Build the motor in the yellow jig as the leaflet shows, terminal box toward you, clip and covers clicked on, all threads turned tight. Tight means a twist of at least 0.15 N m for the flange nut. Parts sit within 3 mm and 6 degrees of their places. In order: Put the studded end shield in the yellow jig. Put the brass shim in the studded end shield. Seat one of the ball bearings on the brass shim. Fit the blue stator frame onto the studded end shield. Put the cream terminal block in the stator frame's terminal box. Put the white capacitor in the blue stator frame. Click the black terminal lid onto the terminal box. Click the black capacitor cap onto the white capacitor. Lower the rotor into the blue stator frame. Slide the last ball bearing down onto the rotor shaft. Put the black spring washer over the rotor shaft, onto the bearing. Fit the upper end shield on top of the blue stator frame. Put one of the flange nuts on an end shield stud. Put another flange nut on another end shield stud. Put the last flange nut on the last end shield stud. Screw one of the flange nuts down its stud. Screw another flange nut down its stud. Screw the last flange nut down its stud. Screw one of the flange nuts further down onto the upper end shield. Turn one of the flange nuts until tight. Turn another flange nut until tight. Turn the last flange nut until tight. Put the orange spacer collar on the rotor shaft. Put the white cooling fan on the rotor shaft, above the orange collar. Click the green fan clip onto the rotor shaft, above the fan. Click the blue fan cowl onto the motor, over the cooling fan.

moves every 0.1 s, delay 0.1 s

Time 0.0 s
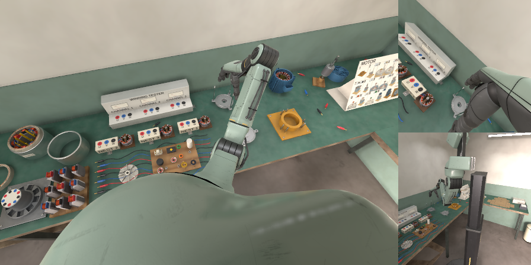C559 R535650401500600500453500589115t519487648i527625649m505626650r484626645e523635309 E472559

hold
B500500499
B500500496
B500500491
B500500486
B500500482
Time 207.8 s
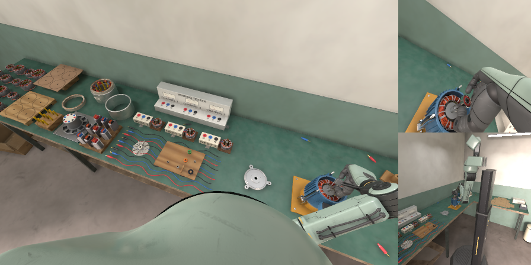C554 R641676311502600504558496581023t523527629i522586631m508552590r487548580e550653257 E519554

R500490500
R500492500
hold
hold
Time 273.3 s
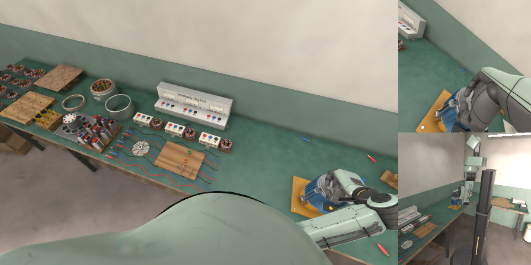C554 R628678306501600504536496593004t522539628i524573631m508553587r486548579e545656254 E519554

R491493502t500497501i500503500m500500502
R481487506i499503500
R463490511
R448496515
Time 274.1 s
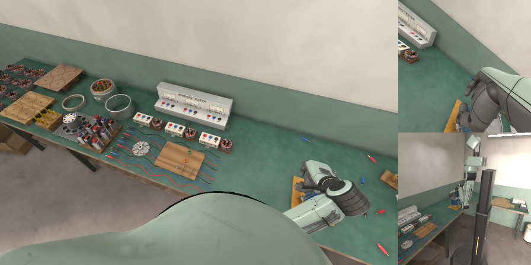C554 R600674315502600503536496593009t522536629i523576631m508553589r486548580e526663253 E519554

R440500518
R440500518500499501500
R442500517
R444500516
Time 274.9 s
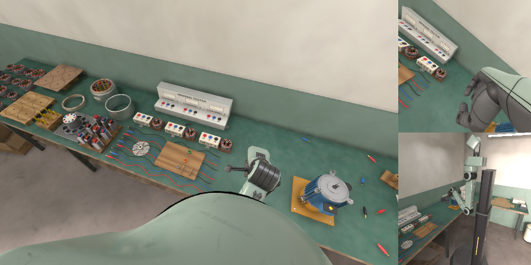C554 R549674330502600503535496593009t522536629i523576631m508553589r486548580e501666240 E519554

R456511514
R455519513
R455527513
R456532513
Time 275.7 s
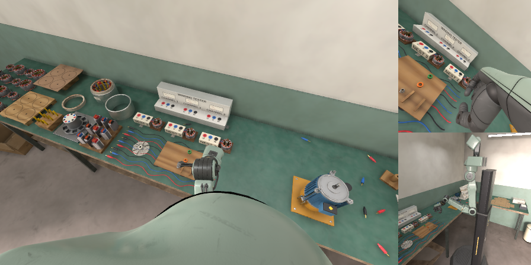C554 R509693341502600503535497594009t522536629i523576631m508553589r486548580e504665229 E519554

R451536515
R451537515
R452536515
R458533513
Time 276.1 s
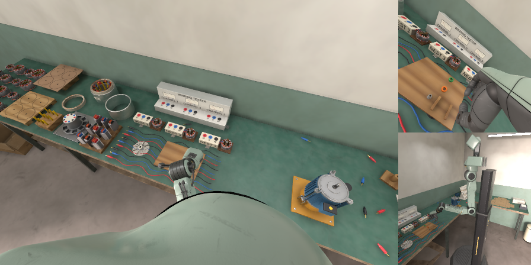C554 R487709348502600503535497594009t522536629i523576631m508553589r486548580e506665235 E519554

R472528508
R486521504
R496510502
hold
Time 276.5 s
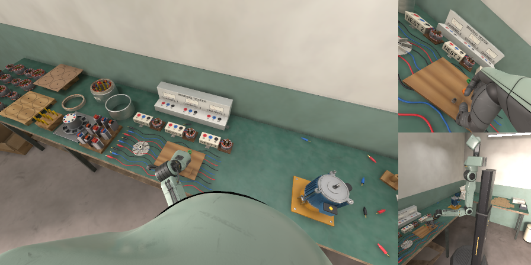C554 R474722351502600503535497594009t522536629i523576631m508553589r486548580e504666242 E519554

hold
hold
R495509503500498500500
R491518506
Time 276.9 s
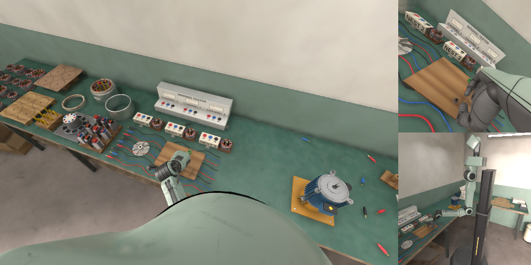C554 R474722352501600503534497594009t522536629i523576631m508553589r486548580e504666242 E519554

R493518505
R497514502501499500500
R500508500
hold
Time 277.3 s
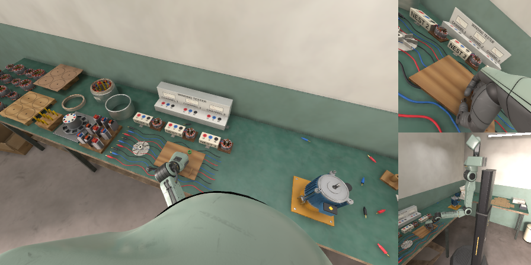C554 R471729354501600503532496595009t522536629i523576631m508553589r486548580e503666244 E519554

hold
hold
Rt500503500i501497500
Rt500505500i501495500
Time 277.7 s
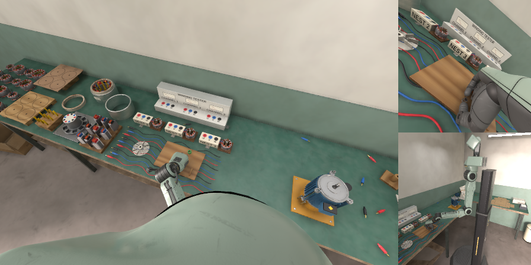C554 R471729354501600504532496595008t522537628i523576630m508553589r486548580e503666244 E519554

hold
Ri500495500
Ri500496501
Rt500501501i500496501
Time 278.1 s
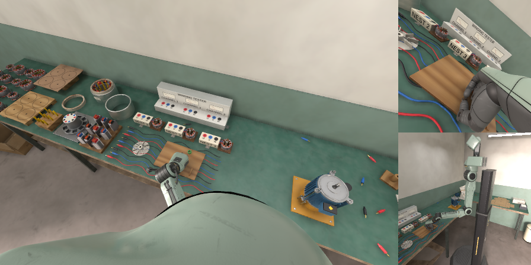C554 R471730354501600504532496595001t523541628i524571630m508553589r486548580e503666244 E519554

Rt500498500i500500499
Rt500500499i500500499m500500497r500500497
Rm500500496r500500496
Rt500502500i500497500
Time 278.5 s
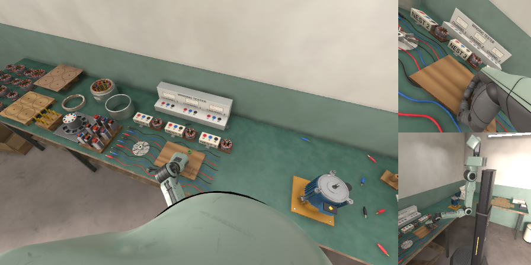C554 R471730354501600504532496595001t523541628i524569630m508553589r486548579e503666244 E519554

Rm500500496r500500497
hold
Rm500500497r500501498
hold
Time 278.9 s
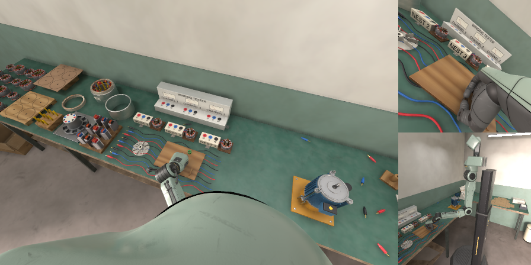C554 R471730354501600504532496595000t523541628i524569630m508553584r486548575e503666244 E519554

hold
R500501499
hold
R500500500
hold
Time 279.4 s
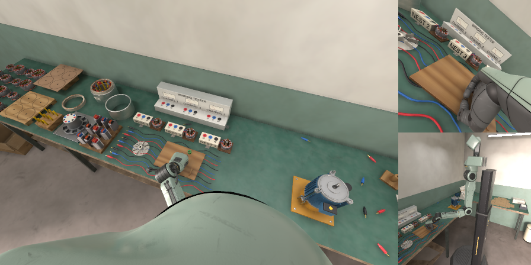C554 R471729354501600504532496595000t522542628i524569630m508553582r486549574e503666244 E519554

hold
R505487498
R513474496500501500500
R529466491
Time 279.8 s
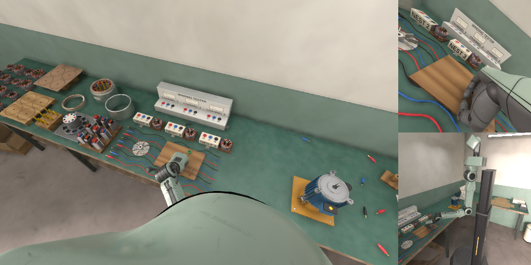C554 R472727353501600504532496595000t523542628i524568630m508553582r486549574e503666243 E519554

R543464486499501500500
R550462484500502500500
R552462484500502500500
R552463484
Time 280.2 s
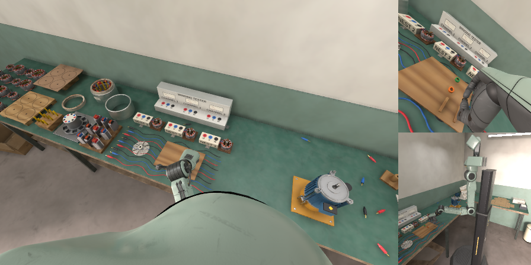C554 R488711348501600504534496594000t523542628i524568630m508553582r486549574e506665234 E519554

R551463485499502499500
R549464485
R548465486500502499500
R548466486500502499500
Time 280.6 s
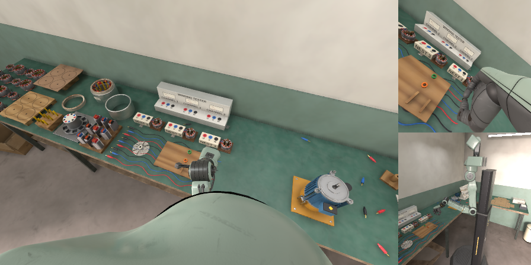C554 R511695341500600503536497593000t523542628i524568630m508553582r486549574e504665227 E519554

R547466485499502499500
R547467486499502499500
R546468487500502499500
R546472486
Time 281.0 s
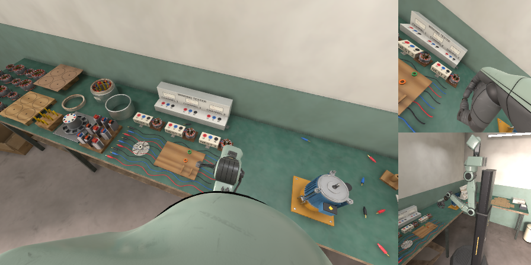C554 R531680335501600504538496592000t523542628i524568630m508553582r486549574e500665231 E519554

R547480486499502499500
R548487486
R549493485499502500500
R552498484
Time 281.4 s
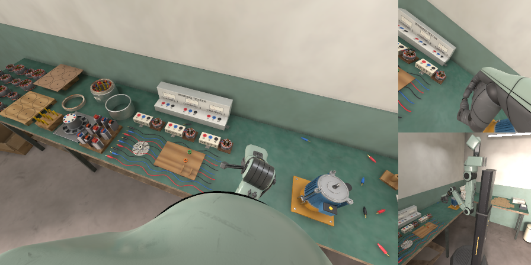C554 R551671328501600504540496591000t523542628i524568630m508553582r486549574e502666241 E519554

R554500484500502499500
R558500483500503499500
R562501481
R563503481499502499500
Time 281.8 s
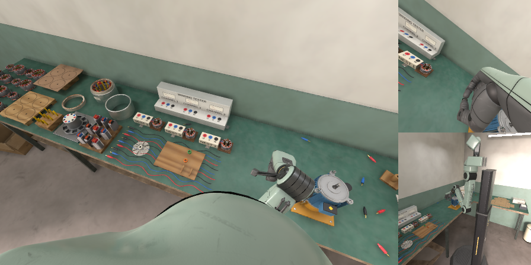C554 R575670321501600504543496590000t523542628i524568630m508553582r486549574e511665248 E519554

R562503481499503499500
R562504481500503499500
R562504480500502499500
R562504481500502499500
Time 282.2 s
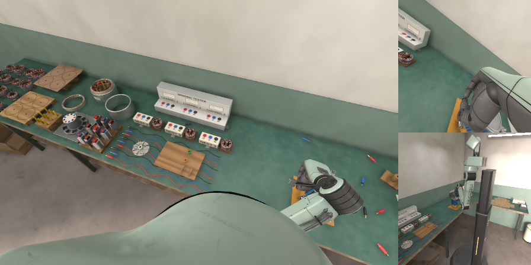C554 R603672312501600504546496589000t523542628i524568630m508553582r486549574e527663253 E519554

R562504481500503499500
R562504481499503499500
R562504482
R561504482500502499500
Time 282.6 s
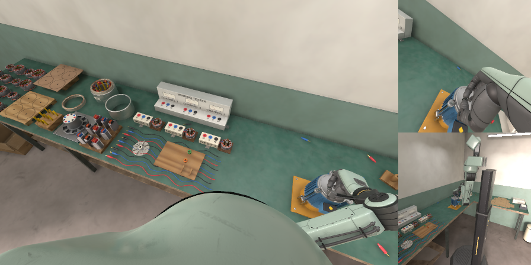C554 R630674303501600504549497587000t522542628i524568630m508553582r486549574e545656253 E519554

R554506484500503499500
R537510489
R520511495
R507506500500501498500
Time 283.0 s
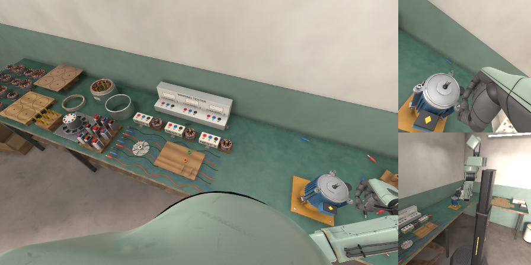C554 R653677296500600504551497586000t522542628i524568630m508553582r486549574e561647252 E519554

hold
hold
hold
R497505501500500499500
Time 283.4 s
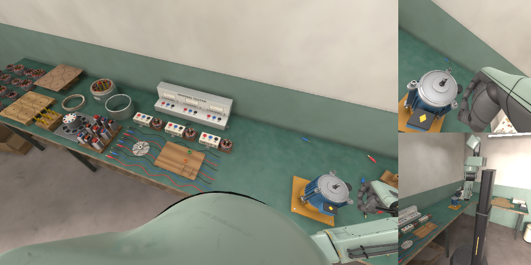C554 R655678296502600504551496586000t522542628i524568630m508553582r486549574e562647252 E519554

R493509501
R491509501499500498500
R493508501
R497506501500500499500
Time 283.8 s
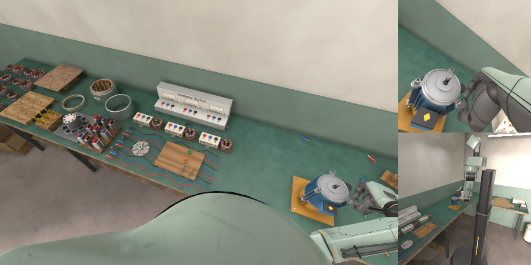C554 R653681296504600503551496586000t522542628i524568630m508553582r486549574e558649252 E519554

R501504501
R502503501
hold
R501501500
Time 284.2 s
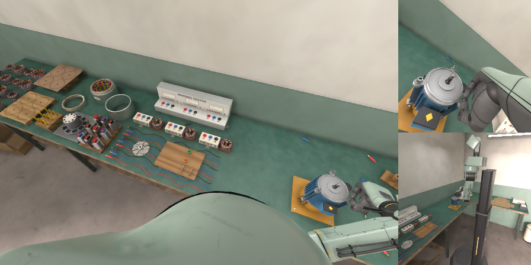C554 R652683297504600503551495586000t522542628i524568630m508553582r486549574e557650252 E519554

R501501500
R501501501
R501502501
hold
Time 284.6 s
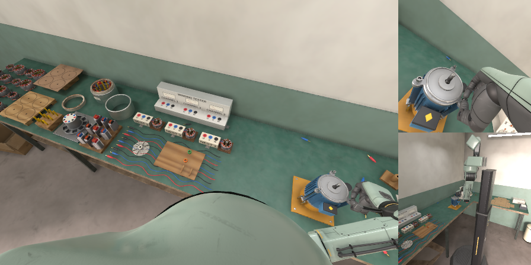C554 R653684297504600503551495586000t522542628i524568630m508553582r486549574e558650252 E519554

R500503500
R499503500
R499504500i500498499r500500499
hold
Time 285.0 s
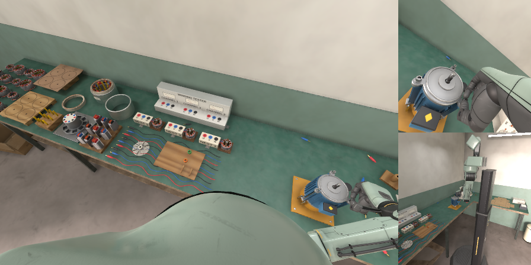C554 R653685297504600503551495586000t522542628i525568630m508553582r486549574e557650252 E519554

R500501500
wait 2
Rt500501500i500499500
Rt500499500i500499500
Ri500501500
R501499500t500499500
R503492499t500499500i500502500
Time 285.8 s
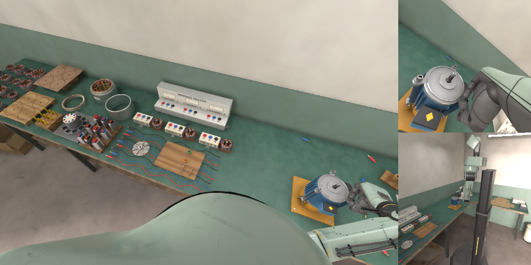C554 R653685297504600503551495586001t523540629i525568630m508553582r486549573e557650252 E519554

R505484497t500498500i500502500
R507482496t500498500i500502500
R508486495t500499500i499503500m500500503r500499503
R506492497i499503500m500500505r500499505
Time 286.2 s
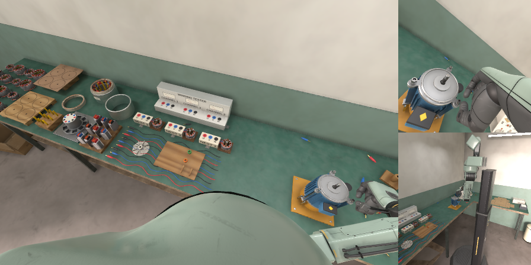C554 R656679296505600503551495586004t523539629i525571630m508553582r486549573e560648252 E519554

Rt500501500m500500506r500499505
Rm500500503r500500504
Rm500500503
hold
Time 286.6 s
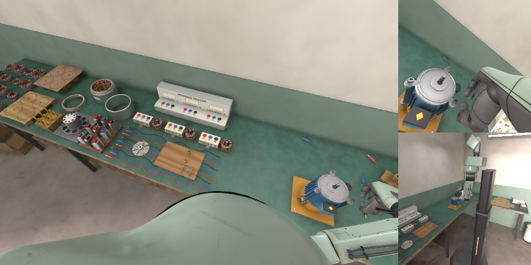C554 R657678295504600503551495586004t523539629i524573631m508552588r487548579e562647252 E519554

Rt500496505i499505507
Rt500482516i497521517
Rt501467520i496539518
Rt497456513i497540510
Rt497465503i499529500
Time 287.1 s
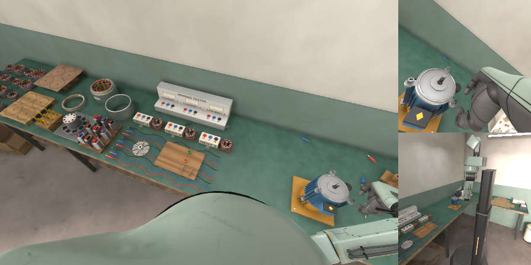C554 R657678295504600503551495586033t523522644i520596648m508552590r486548579e562647252 E519554

hold
hold
hold
R499498501500501500500t499501501i500499501
